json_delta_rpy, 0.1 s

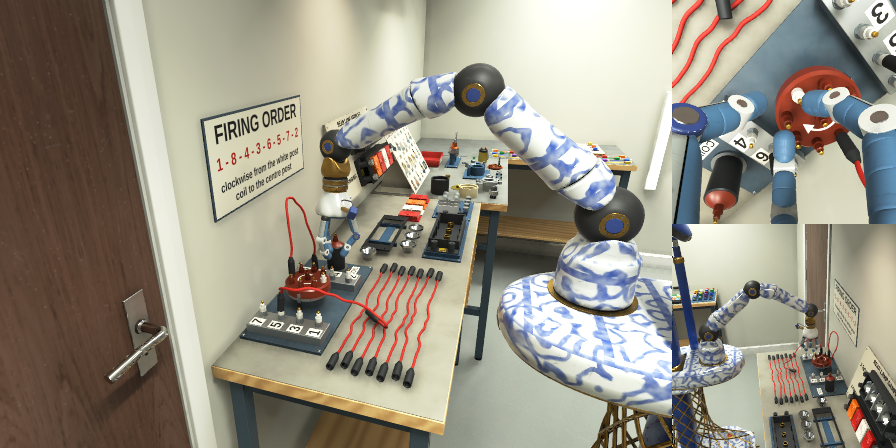R 613 -7 167, 0 13 -99, 96 26 4, 29, tips 0 -22 146, 20 12 147, -19 12 146. Base. Camera 271 894 623, 32 -87 -37, -94 -34 -3

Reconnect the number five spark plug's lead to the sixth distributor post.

{"arm": {"position": {"x": -15.8, "y": -0.8, "z": -15.2}, "rotation": {"roll": 2.7, "pitch": 1.3, "yaw": 4.2}}}
